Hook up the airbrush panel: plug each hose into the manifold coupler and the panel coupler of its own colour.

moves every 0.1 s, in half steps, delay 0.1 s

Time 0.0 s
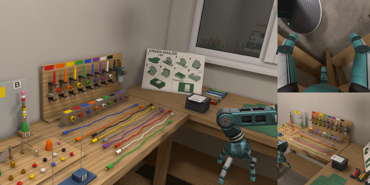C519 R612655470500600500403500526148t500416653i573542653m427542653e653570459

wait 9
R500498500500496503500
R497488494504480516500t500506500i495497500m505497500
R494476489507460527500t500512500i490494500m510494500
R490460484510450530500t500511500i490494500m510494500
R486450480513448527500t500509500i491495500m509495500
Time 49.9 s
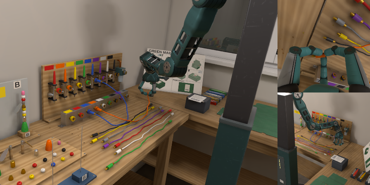C519 R528628602500600501446500416010t500487635i509505636m486508636e549567529

R461500372499480501500
R463500374499480501500
R463500374497480500500
R461502372497478500500
R463502371497478500500
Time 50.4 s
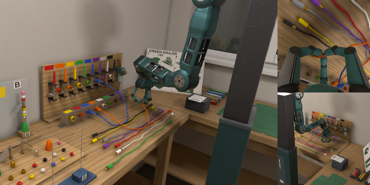C519 R518628567501600500463501407010t500487635i509505636m486508636e559572506

R463502371497480500500
R461502372499480501500
R456504375499480501500
R446504379497480500500
R427502392497480500500
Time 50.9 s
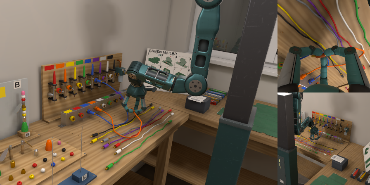C519 R508628533501600501482501402010t500487635i509505636m486508636e568573500

R406502407497480500500
R387494434497480500500
R376482462497480500500
R380454489497480500500
R392428508499478501500
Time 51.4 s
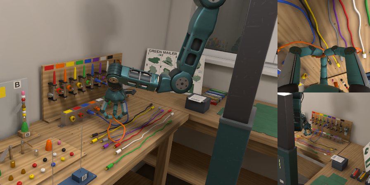C519 R482627512502600500501500400010t500487635i509505636m486508636e547571499

R405414521499478501500
R414414524499480501500
R418428525499480501500
R425448526500480500500
R436472526500480500500
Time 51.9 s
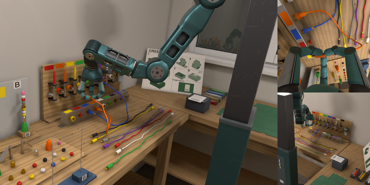C519 R456606516502600499520498402010t500487635i509505636m486508636e523562500

R448490527500480503500
R465502521500480503500
R477504514499480501500
R487502507
R494502503501496501500
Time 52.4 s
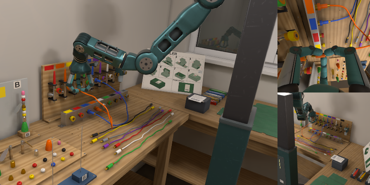C519 R444603522502600499539498408010t500487635i509505636m486508636e514556503

R499502501
hold
hold
R494500503499502499500
R487500507
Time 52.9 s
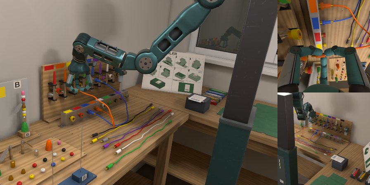C519 R443603523502600499540499408010t500487635i509505636m486508636e514556503

R483500508
R483500508
R483500511500502500500
R483498511
hold
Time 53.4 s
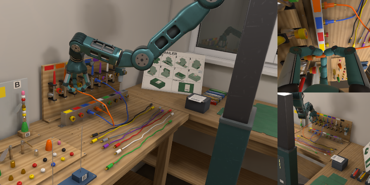C519 R439604525503600498539498408009t500488635i509505636m486508636e510553505

R490498504
hold
hold
hold
R487498507
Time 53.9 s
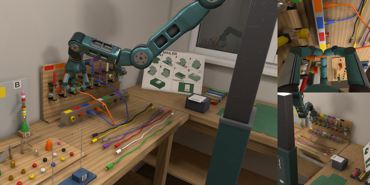C519 R439604525503600499539498408009t500488635i509505635m486508636e509552505

R480496511t500512491i483490484m523487483
R474494514500502503500t500517485i477487475m529483473
R470494515t500517485i477487474m530483472
R467496518
R466492517
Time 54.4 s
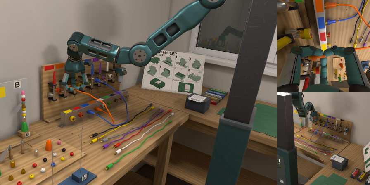C519 R438604526503600498538497408008t500490635i508505635m486508636e507550506

R466492517501502504500
hold
hold
R476496510
R487496504501498504500
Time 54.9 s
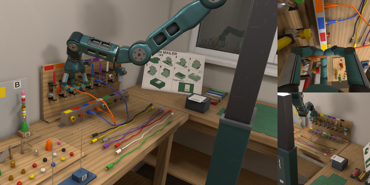C519 R437604526504600498538497408008t500490635i508505635m486508636e506549506

R493498501500498503500
R499498499
R500498497
R501498496
R501498496
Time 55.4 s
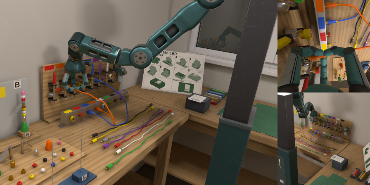C519 R438604526502600499539498408007t500490635i507504635m485508636e509552505

hold
hold
Rt500508493i487493489m518490489
R500498497t500499500i499500500m501499500
Ri501500500m500500501
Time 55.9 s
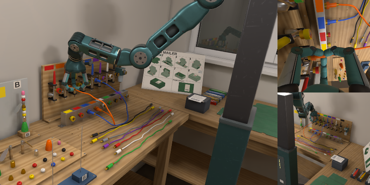C519 R438604526502600498539498408007t500490635i507504635m485509636e509552505

Rt500498500i502501500
R501498496t500498499i502501499m500500499
R503494494t500498499i502501499m499501499
R513484490t500490500i510506500m493504499
R526476483500502500500t500487501i513507500m492505500
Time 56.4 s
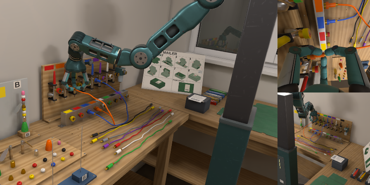C519 R438603526502600498539498408014t500486636i511506636m483510637e509552505

R543474475501516499500t500490501i510506501m495503500
R557476469501530499500t500497500i504502501m499500500
R574484483501536499500t500501500m503498500
R586494510503538497500
R590502546503536497500m502499500
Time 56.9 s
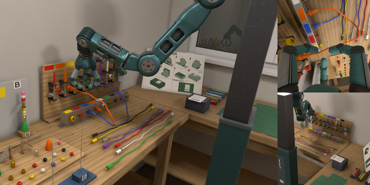C519 R453597520502600499518499402032t500476636i521512636m478512637e517558502

R586508575503534497500
R584512588503536497500
R584514588503538497500
R583514587503538497500
R582516585504538499500
